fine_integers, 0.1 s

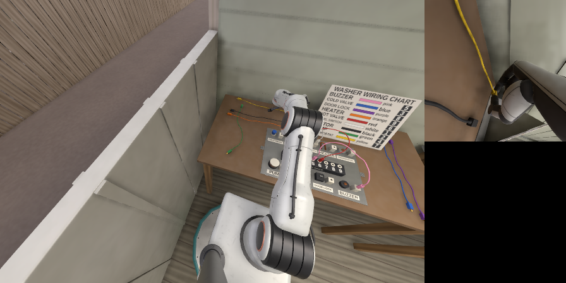R 891 -133 29, -4 -77 -64, 100 -5 0, 0, tips 24 51 154, 26 80 157, 9 61 93, -14 58 83, -31 58 75. Base. Head 22 56. Camera 9 183 751, 51 21 -83, 37 -93 0
89088,-13319,2934,17494,16612,-8157,0,2419,5079,15409,2571,8044,15686,941,6137,9290,-1407,5765,8305,-3050,5845,7526,0,0,0,3812,9843

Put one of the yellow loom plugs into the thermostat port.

89083,-13319,2933,17486,16609,-8164,59,2542,6189,14901,2774,6847,15066,938,6141,9026,-1371,5858,8037,-3028,5910,7335,-1,0,0,3812,9843
